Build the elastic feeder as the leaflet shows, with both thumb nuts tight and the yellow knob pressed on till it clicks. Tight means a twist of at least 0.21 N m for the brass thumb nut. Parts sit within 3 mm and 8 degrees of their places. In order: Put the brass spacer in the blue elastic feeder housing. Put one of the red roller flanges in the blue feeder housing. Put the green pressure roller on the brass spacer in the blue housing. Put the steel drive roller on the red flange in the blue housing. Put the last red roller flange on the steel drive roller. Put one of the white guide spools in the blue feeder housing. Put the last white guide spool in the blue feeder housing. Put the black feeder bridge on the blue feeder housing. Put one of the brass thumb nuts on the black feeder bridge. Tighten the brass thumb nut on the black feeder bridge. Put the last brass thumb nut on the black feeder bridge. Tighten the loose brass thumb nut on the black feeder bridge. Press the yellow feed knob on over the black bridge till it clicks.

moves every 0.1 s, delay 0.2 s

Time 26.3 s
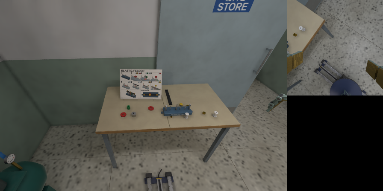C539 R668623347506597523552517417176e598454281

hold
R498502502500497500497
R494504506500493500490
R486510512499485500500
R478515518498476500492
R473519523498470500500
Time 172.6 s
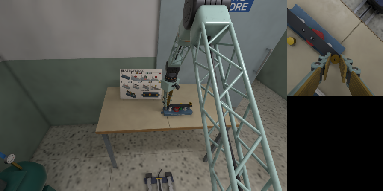C539 R547688457500600500416500446027e547514381

R500500500500543500500
R500500500500542500500
R499500499500542500500
R499500500500542500500
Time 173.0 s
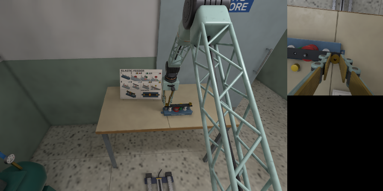C539 R547689457500600500400500506027e547514381

R499500500500542501500
R499500500500542501500
R499500500500542500500
R499500500500542500500
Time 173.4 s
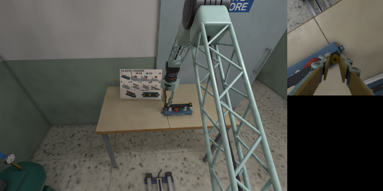C539 R547689457500600500422500563027e547514381

R499500500500543501500
R499500500500543501500
R499500500500542501500
R499500500500542500500
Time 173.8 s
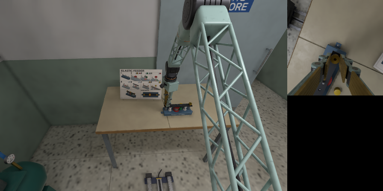C539 R547689457500600500474500597027e547514381

R499500500500542501500
R499500500500542501500
R499500500500542501500
R499500500500543500500
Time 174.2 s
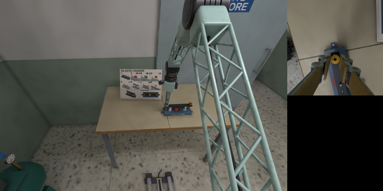C539 R547689457500600500535500594027e547514381

R499500500500543500500
R499500500500542500500
R499500501500539500500
R499500501500525500500
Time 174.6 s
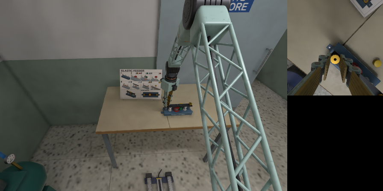C539 R547689457500600500584500555027e547514381

hold
hold
hold
R500500500500500500500
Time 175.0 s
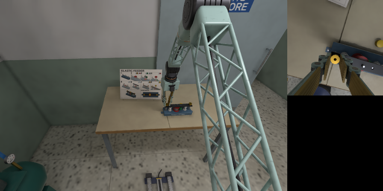C539 R547689457500600500598500520027e547514381

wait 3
R500500500500500500515
R500500500500500500511
hold
hold
R500500500500494500500
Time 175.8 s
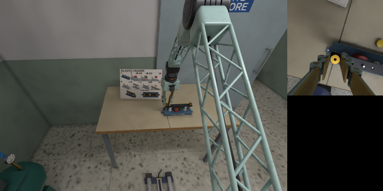C539 R547689457500600500598500519039e547514381

R499500500500480500500
R499500501500468500500
R499500501500462500500
R500500500500460500500
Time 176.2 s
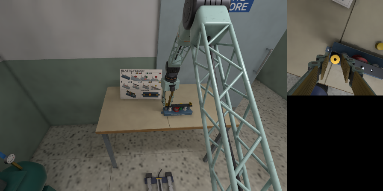C539 R547689457500600500595500532038e547514381

R500500500500459500500
R500500500500458500500
R500500500500458501500
R500500500500458501500
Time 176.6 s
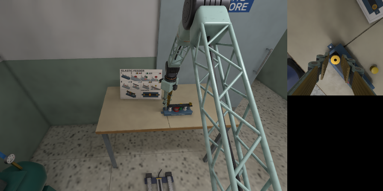C539 R547689457500600500562500579038e547514381

R501500500500458500500
R500500500500458500500
R500500500500458500500
R500500500500458500500
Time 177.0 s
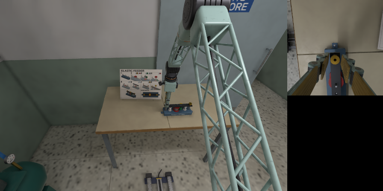C539 R547689457500600500504500600038e547514381

R500500500500458500500
R500500500500457500500
R500500500500458500500
R500500500500458500500
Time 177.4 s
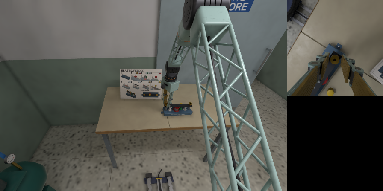C539 R547689457500600500445500583038e547514381

R500500500500458500500
R500500500500458500500
R500500500500458500500
R500500500500458500500
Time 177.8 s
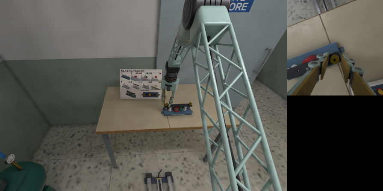C539 R547689457500600500406500535038e547514381

R500500500500458500500
R500500500500458500500
R500500500500458500500
R500500500500458500500
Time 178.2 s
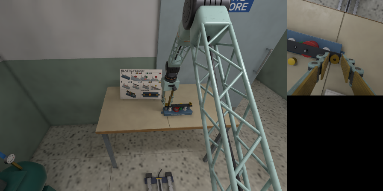C539 R547689457500600500406500466038e547514381

R500500500500457500500
R500500500500458500500
R500500500500458500500
R500500500500458500500
